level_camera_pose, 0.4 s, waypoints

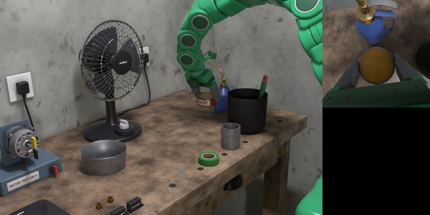R 160 437 1409, 34 87 36, 73 -1 -68, 80. Camera 523, -1 32 95, 100 4 0
R540609602534587536573499432080

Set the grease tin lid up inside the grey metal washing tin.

R516603576529587541582500443070
